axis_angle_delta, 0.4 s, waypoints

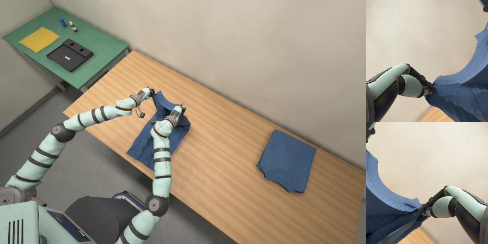R 812 -91 285, 54 0 -84, 84 0 54, 0, tips 10 41 104, 18 37 104, 0 45 108. L 812 100 284, 54 0 -84, -84 0 -54, 0, tips 11 -40 104, 18 -36 103, 8 -49 110. Base. Camera 458 -328 1048, 36 23 -90, 55 -84 1

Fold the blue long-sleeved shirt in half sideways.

right position: 0.0 0.0 0.1; thumb: 0.4 1.6 -0.7; index: -0.2 -1.0 -0.6; middle: 0.4 -1.3 -0.7
left position: -0.1 0.0 0.1; rotation: -0.23 -0.97 0.09 0.1; thumb: 0.4 -1.6 -0.7; index: -0.2 0.8 -0.4; middle: -0.4 1.6 -0.8
base: 0.0 0.0 0.0
